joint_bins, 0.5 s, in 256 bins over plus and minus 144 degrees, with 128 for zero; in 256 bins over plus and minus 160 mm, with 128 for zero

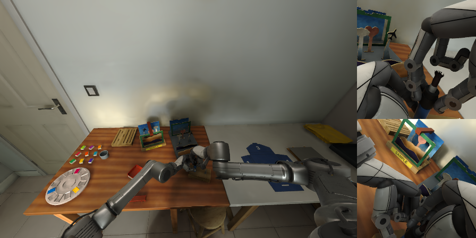R joints 31 60 -62 131 22 -64 59, 519 -196 118, 0 0 -100, 93 38 0, 13, tips 16 37 133, 26 67 135, 6 66 134, -11 43 66. L joints 28 13 -45 83 -134 35 -136, 522 -191 72, -20 -76 -62, -97 26 0, 3, tips 16 -37 133, 17 -65 135, 7 -48 67, -11 -47 60. Torso joints 791. Base. Camera 141 -19 726, 79 -16 -59, -19 -98 0

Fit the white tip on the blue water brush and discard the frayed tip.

150 135 112 120 177 151 65 0 127 129 127 128 128 128 128 128 128 128 130 124 128 128 128 128 128 128 128 0 128 128 127 128 128 128 128 128 128 128 128 128 128 128 128 128
